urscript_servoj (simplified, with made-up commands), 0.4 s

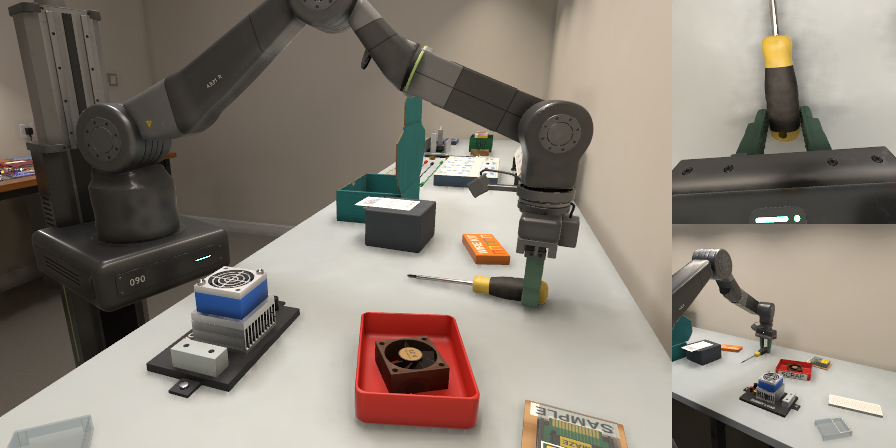R joints -25 67 46 0 67 13, 714 228 816, -1 0 -100, -20 98 0, 36. Torso joints 438. Camera 853 -383 1089, -60 75 -29, 78 62 -1
servoj([-0.4285, 1.1780, 0.7972, 0.0042, 1.1702, 0.2282])
rq_move(172)
set_torso([0.438])

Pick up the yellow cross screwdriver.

servoj([-0.4301, 1.1784, 0.7954, 0.0009, 1.1705, 0.2310])
rq_move(179)
